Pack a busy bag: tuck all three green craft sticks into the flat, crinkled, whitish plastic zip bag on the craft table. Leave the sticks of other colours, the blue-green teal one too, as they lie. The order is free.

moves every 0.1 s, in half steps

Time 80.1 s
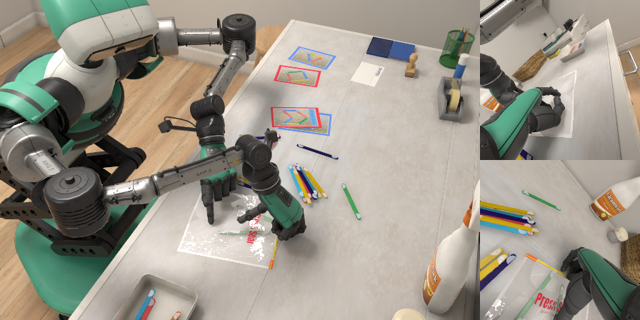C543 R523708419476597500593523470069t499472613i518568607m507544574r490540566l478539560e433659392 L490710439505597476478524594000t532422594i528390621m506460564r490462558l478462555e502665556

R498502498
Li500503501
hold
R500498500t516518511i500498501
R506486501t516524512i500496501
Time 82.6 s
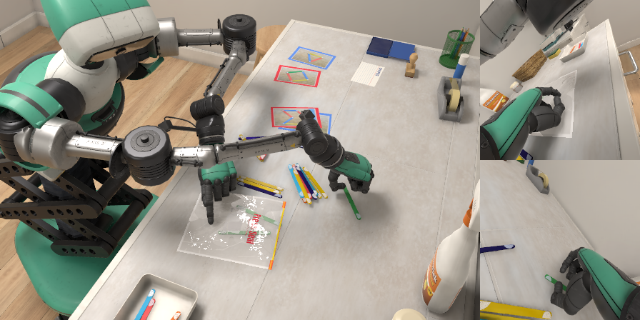C543 R568705450508600502598492518009t517530606i518564608m506544575r490540566l479539560e458665429 L490710439505597476478524594000t532422594i529390621m506460564r490462558l478462555e502666556

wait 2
R500500500
R500504502
R500510502
R498512502
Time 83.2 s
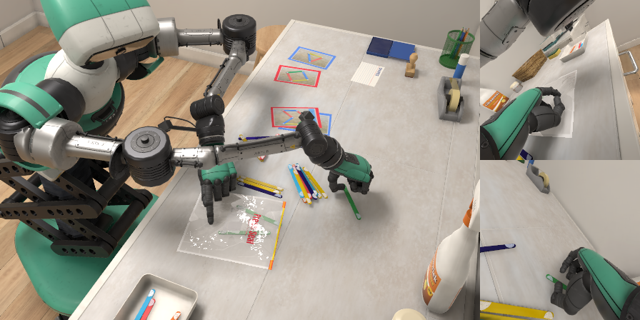C543 R568706450508600502598492518009t517530606i518564608m506544575r490540566l479539560e458666429 L490710439505597476478524594000t532422594i529390621m506460564r490462558l478462555e502666556

R498510500
R498510500
R500510500
R500510500 Li500502500
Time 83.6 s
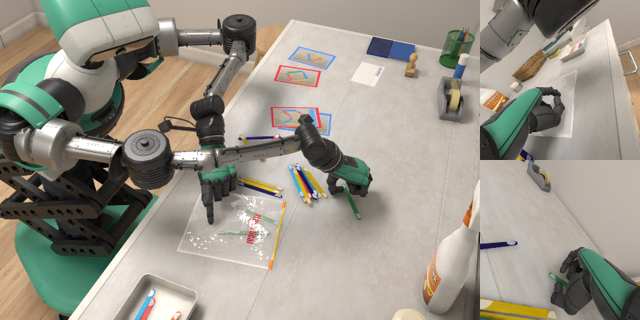C543 R568708450508600502598492518009t517530606i518564608m506544575r490540566l479539560e458667429 L490710439505597476478524594000t532422594i529390621m506460564r490462558l478462555e502666556

R500508500
R500508498
R500500500
R500498500
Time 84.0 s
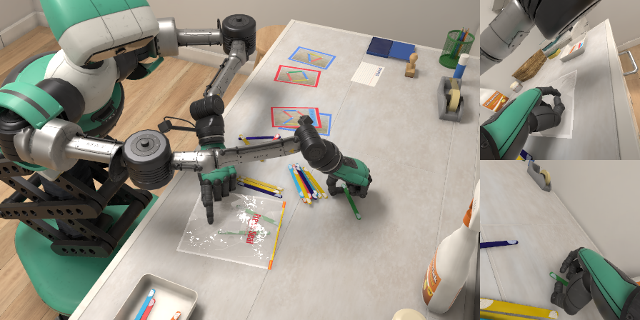C543 R568709450508600502598492518009t517530606i518564608m506544575r490540566l479539560e458667429 L490710439505597476478524594000t532422594i529390621m506460564r490462558l478462555e502666556

Rt500499501
Li499503501
Li499503502
Li499502502
Rt500503500i500497500
Rt500505500i500495500
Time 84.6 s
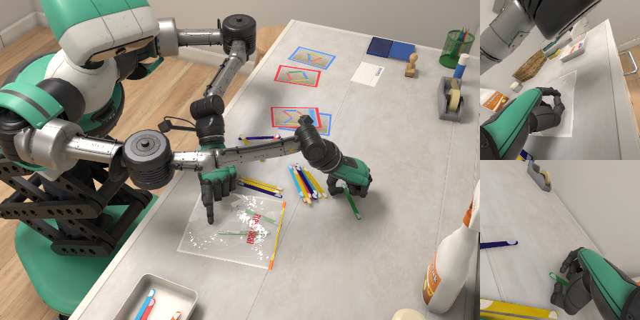C543 R568709450508600502598492518009t517530606i518564608m506544575r490540566l479539560e458667429 L490710439505597476478524594000t532422594i529390622m506460564r490462558l478462555e502666556

hold
Ri501495500
Ri501495500 Li500503500
Rt500501500i501495500 L500500500
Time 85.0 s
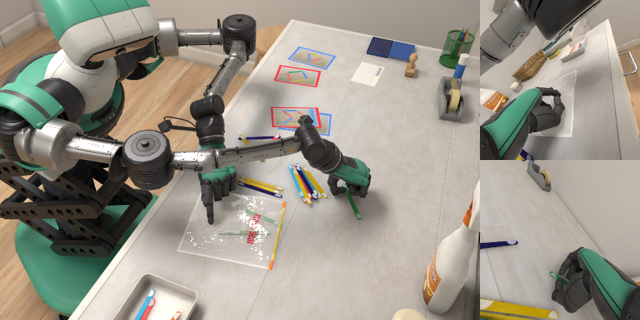C543 R568709450508600502598492518001t517535606i519558608m506544574r490540566l479539560e458667429 L490710439505597476478525594000t532422594i528390622m506460564r490462558l478462555e502666556

Rt500502500i500495500
Rt500503500i500495500 L500500500
Rt500499499i500499499 L500502500
Rt501501498i501497497m500500498r500500498l500500499 Li500501501
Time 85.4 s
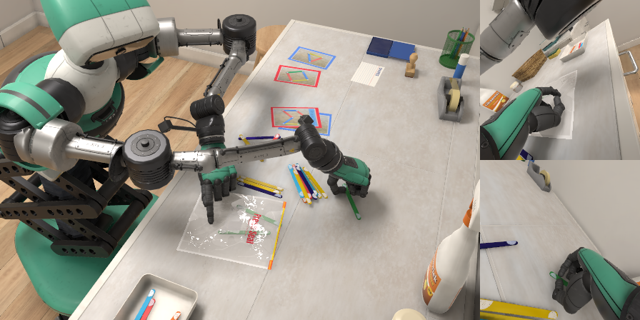C543 R568709450508600502598492518000t517535607i519555609m506544574r490540566l479539560e458667429 L490710439505597476478524594000t532422594i529391621m506460564r490462558l478462555e502666556

R500502500t501502498m501500497r500500497l501500497
R500502500t500503499i500497499
Rm500500497r500500497l501501497
R500502500m500500497r500500497
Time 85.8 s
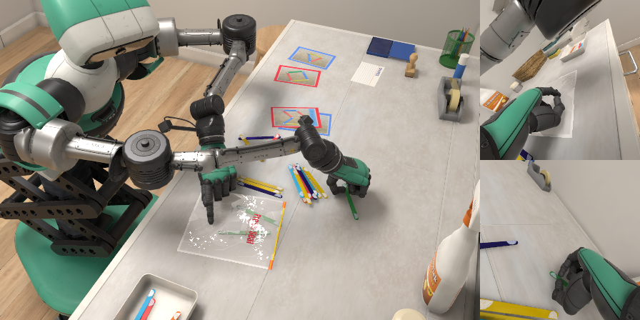C543 R568709450508600502598492518000t518535606i519555608m507544571r490540563l479539557e458667429 L490710439505597476478524594000t532422594i529390621m506460564r490462558l478462555e502666556

R500504498m500500497l500501498
Rm500500497r500501498l500501498
hold
hold
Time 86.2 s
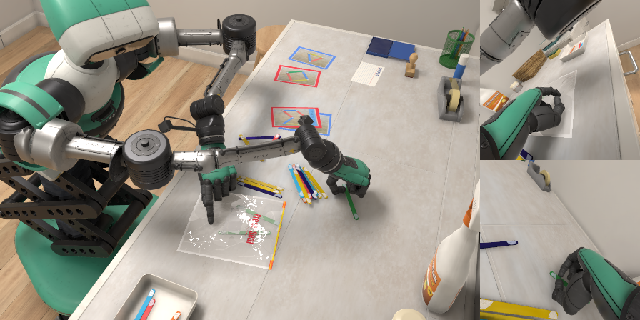C543 R568709450508600502598492519000t518535606i519555608m506544567r490541560l479541554e458667429 L490710439505597476478524594000t532422594i529390621m506460564r490462558l478462555e502666556

R498492498 Li500502500
R497480495
R496470489500506498500
R494468485503514496500t500504499i501496498m500500499r500501499
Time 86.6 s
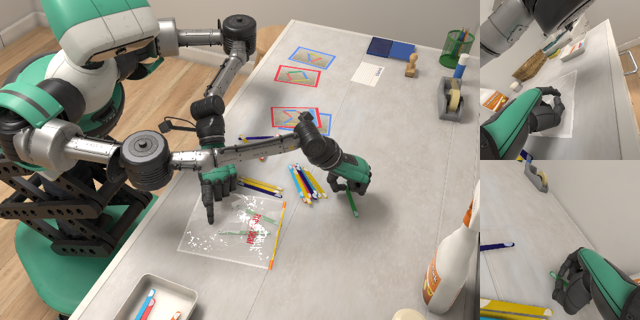C543 R567705448509600502598491516000t518535606i519555608m506544567r490541560l479541554e457666427 L490710439505597476478524594000t532422594i529390621m506460564r490462558l478462555e502666556

R493472483505526497500 Li500502501
R491476480507538495500
R488478474509548493500
R485478467512554492500
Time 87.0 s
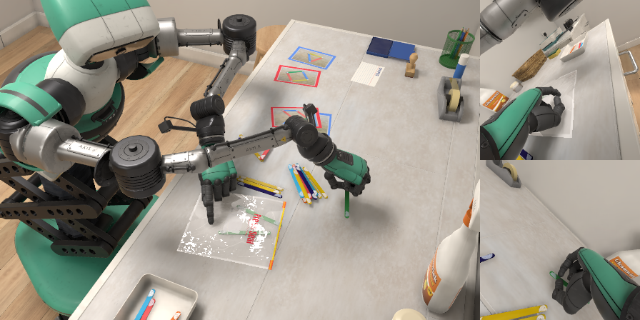C543 R566700444514599504598487486000t518535607i519555609m507544566r490542559l479541554e454663419 L490710439505597476478524594000t532422594i529390621m506460564r490462558l478462555e502666556

R482480460514560492500e485476471
R482482454514564492500 Li500502501
R480482450514566492500
R480486450514566492500
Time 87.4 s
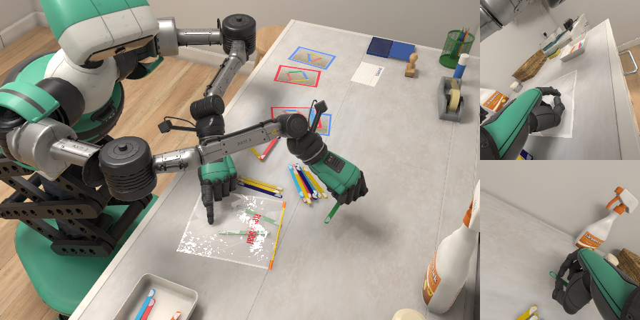C543 R562696434522597506581485443000t518535607i519555609m507544566r490542559l479541554e451659414 L490710439505597476478524594000t532422594i529390621m506460564r490462558l478462555e502665556

R481488448514568490500
R479492448514568492500e501490504
R478494450514566492500e506488511
R480496452514566492500
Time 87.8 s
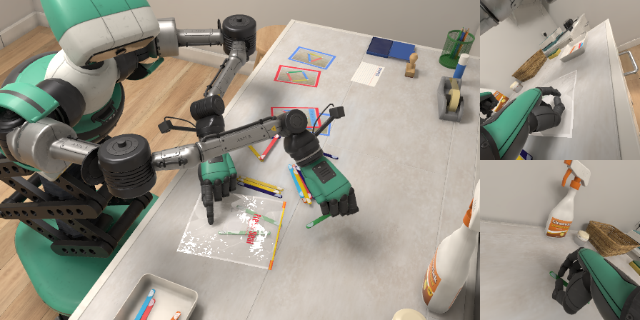C543 R558695423531595503544488411000t518535607i519555609m507544566r490542559l479541554e451657414 L490710439505597476478524594000t532422594i529390621m506460564r490462558l478462555e502666556

R481498456514564492500
R482504462511562494500 Li499502501
R485506471511556496500
R486506477509548495500
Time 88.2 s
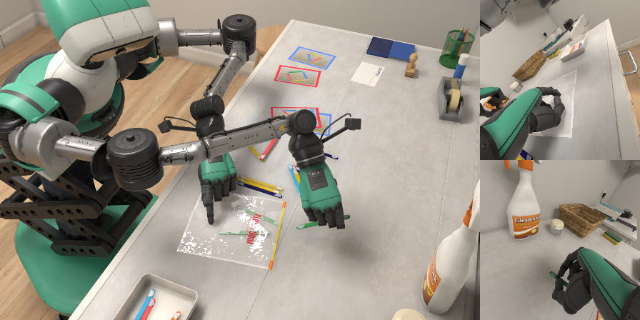C543 R555695415536593497503496400000t518535607i519555609m507544566r490542559l479541554e454658419 L490710439505597476478524594000t532422594i529390621m506460564r490462558l478462555e502666556

R487506482509540495500
R488508486507532497500
R488512488504520499500 Li500503501
R488516490
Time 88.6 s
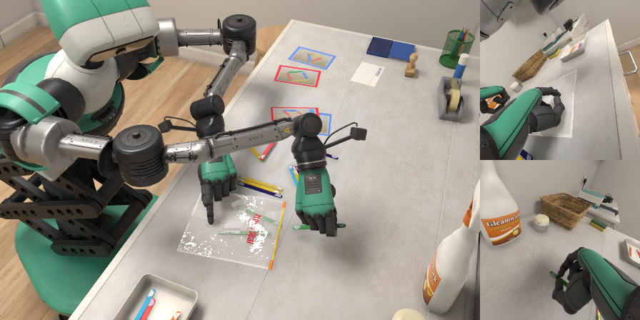C543 R553697412537593493483500401000t518535607i519555609m507544566r490542559l479541554e456660423 L490710439505597476478524594000t532422594i529390621m506460564r490462558l478462555e502666556

R491512492500502500500
hold
R498500500
R498500500500500500500
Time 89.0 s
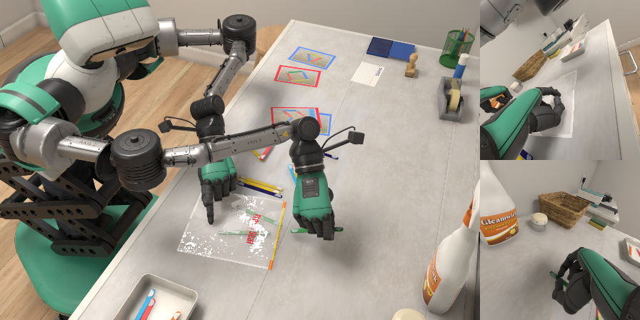C543 R552698411537593493483500402000t518535607i519555609m507544566r490542559l479541554e455660421 L490710439505597476478524594000t532422594i529390621m506460564r490462558l478462555e502666556

hold
hold
R498504502
R495510503499498504500
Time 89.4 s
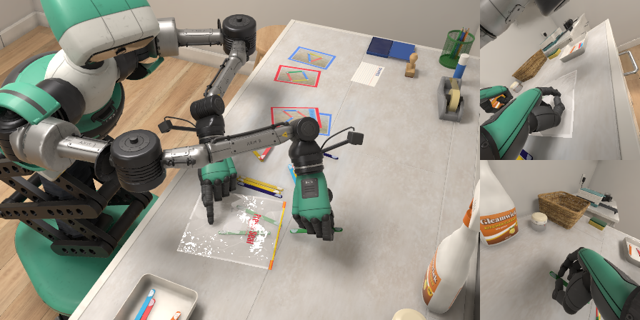C543 R551699411537593493483500401000t518535607i519555609m507544566r490542559l479541554e455661421 L490710439505597476478524594000t532422594i529390621m506460564r490462558l478462555e502666556

R493514503501498506500
R491512505503498507500
R483512503504498511500
R479510504504500513500e497494495
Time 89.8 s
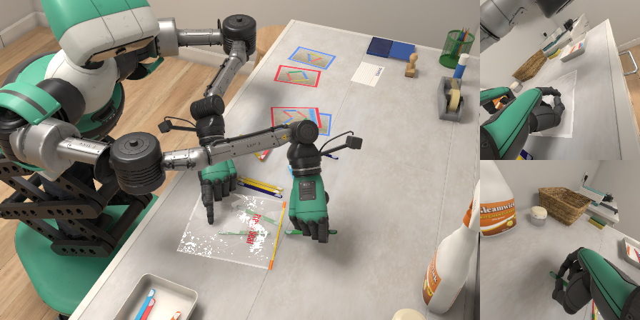C543 R549702412530595496484500401000t518535607i519555609m507544566r490542559l479541554e455661420 L490710439505597476478524594000t532422594i529390621m506460564r490462558l478462555e502666556

R479508504504500513500
R483506505502500511500
R483506503502500511500
R481506505504500513500
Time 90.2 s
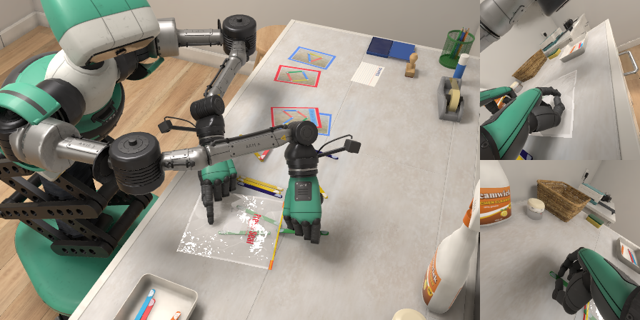C543 R544703413523597497484501401000t518535607i519555609m507544566r490542559l479541554e454661419 L490710439505597476478524594000t532422594i529390621m506460564r490462558l478462555e502666556

R479508506504500513500
R477508506504500513500
R472502507501500504500
R468496507499500496500
